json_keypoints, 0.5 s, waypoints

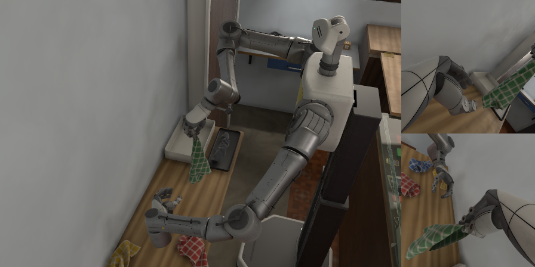R 524 137 361, 14 -11 -98, 61 79 0, 0, tips 18 45 135, 28 51 135, 7 52 136, -12 51 131. L 549 330 186, -35 -88 -31, -93 37 0, 36, tips 14 -25 134, 25 -77 135, 7 -77 135, -12 -77 131. Base. Camera 178 1222 1371, 21 -72 -66, -96 -29 1
{"right": {"points": [506.8, 150.4, 479.3, 517.8, 129.3, 361.3, 529.9, 145.2, 361.3], "thumb": [17.5, 44.8, 135.0], "index": [28.2, 51.3, 134.8], "middle": [7.3, 52.4, 136.5], "ring": [-11.6, 51.5, 131.2]}, "left": {"points": [590.6, 436.1, 223.0, 522.6, 340.4, 185.5, 574.5, 319.8, 185.7], "thumb": [14.3, -24.6, 134.3], "index": [25.0, -76.6, 135.4], "middle": [6.6, -76.7, 135.1], "ring": [-11.6, -77.0, 131.5]}, "base": [0.0, 0.0, 0.000]}

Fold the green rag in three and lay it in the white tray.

{"right": {"points": [519.2, 144.1, 484.1, 518.0, 133.7, 364.1, 524.9, 152.5, 364.1], "thumb": [21.0, 72.8, 122.7], "index": [20.7, 37.8, 129.0], "middle": [5.9, 43.1, 131.7]}, "left": {"points": [590.6, 436.3, 222.9, 522.7, 340.5, 185.5, 574.4, 320.0, 185.6], "thumb": [14.3, -24.0, 134.3], "index": [25.0, -76.5, 135.3], "ring": [-11.5, -77.0, 131.8]}}
